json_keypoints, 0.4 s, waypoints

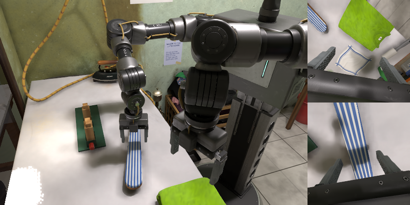R 510 -212 80, 0 0 -100, -78 63 0, 83. L 613 156 333, 0 0 -100, 0 100 0, 110. Base. Camera 938 363 763, -56 -60 -57, -74 67 2
{"right": {"points": [510.3, -211.6, 199.7, 550.2, -244.4, 79.8, 470.1, -179.3, 79.7]}, "left": {"points": [613.3, 155.5, 452.6, 613.2, 220.5, 332.6, 613.2, 90.5, 332.6]}, "base": [0.0, 0.0, 0.000]}

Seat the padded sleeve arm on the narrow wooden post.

{"right": {"points": [511.1, -213.2, 149.3, 550.9, -246.1, 29.3, 470.9, -180.9, 29.3]}, "left": {"points": [613.5, 155.2, 452.5, 613.5, 220.2, 332.5, 613.4, 90.2, 332.5]}, "base": [0.0, 0.0, -0.001]}
